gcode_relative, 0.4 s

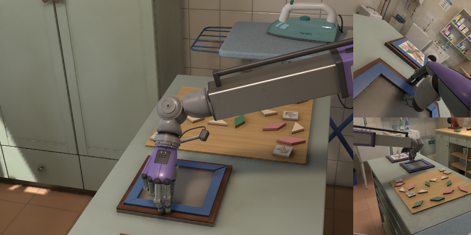R 721 351 29, -2 12 -99, -11 99 13, 31, tips 15 25 122, 24 70 123, 7 71 123, -8 29 69, -18 32 61. Base. Camera 285 1260 814, 35 -80 -48, -92 -38 -4

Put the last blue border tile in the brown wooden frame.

G91 G1 X-1.6 Y7.0 Z0.3 A0.0 B0.0 C0.0 S29.8
M100 (ring) 0.3 0.4 5.4
M100 (little) -0.5 1.1 3.4
